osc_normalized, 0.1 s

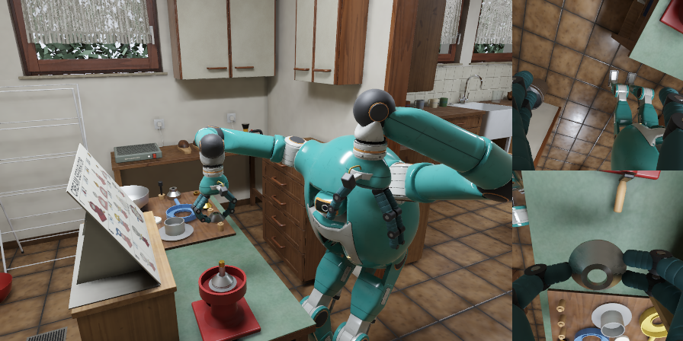R 504 -138 207, 0 0 -100, 100 -10 0, 47, tips 0 -33 131, 12 31 131, -12 31 131. L 441 338 358, 0 -1 -100, 9 -100 1, 126, tips 0 75 145, 12 -74 147, -12 -74 147. Base. Camera 983 697 685, -58 -75 -32, -79 61 -1

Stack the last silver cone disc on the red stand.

[0.077, 0.152, 0.012, -0.003, 0.004, -0.055, 0.49, 0.000, 0.000, 0.000, 0.000, 0.000, 0.000, 0.000, 0.000, 0.000, 0.000, 0.000, 0.000, 0.000, 0.000, 0.000, -1.00, 0.000, 0.000, 0.000, 0.000, 0.000, 0.000, 0.000, 0.000, 0.000, 0.000, 0.000, 0.000]
